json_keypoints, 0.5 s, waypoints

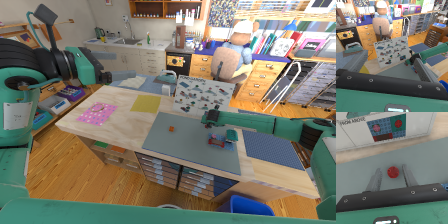R 690 -258 46, 49 -15 -86, -29 -96 0, 47. L 484 170 552, 72 -65 -26, -69 -70 -17, 110. Base. Camera 137 5 696, 71 4 -70, 6 -100 0
{"right": {"points": [631.3, -240.1, 148.8, 699.6, -225.6, 45.5, 680.4, -290.2, 45.7]}, "left": {"points": [397.9, 247.6, 582.4, 439.3, 124.4, 540.9, 529.1, 215.9, 562.6]}, "base": [0.0, 0.0, 0.000]}

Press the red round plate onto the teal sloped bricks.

{"right": {"points": [631.6, -240.7, 129.0, 699.9, -225.9, 25.8, 680.9, -290.6, 26.0]}, "left": {"points": [398.3, 247.7, 582.4, 439.7, 124.6, 540.7, 529.5, 216.0, 562.5]}}
